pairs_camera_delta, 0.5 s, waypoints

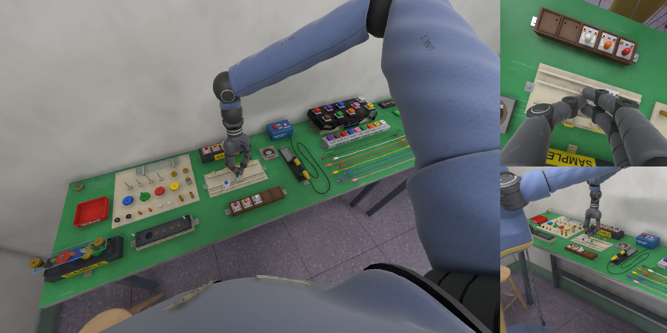R -45 11 813, 7 76 64, -82 41 -40, 0, tips 0 -7 175, 15 6 177, -15 5 177. Base. Head -5 52. Camera 730, 0 -61 -79

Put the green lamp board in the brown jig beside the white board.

position x=-18 y=-4 z=+34 rotation rx=-4.0 ry=+10.7 rz=+10.0 grip=+16 thumb thumb_x=+0 thumb_y=-12 thumb_z=+1 index index_x=+0 index_y=+12 index_z=+1 middle middle_x=+0 middle_y=+13 middle_z=+1
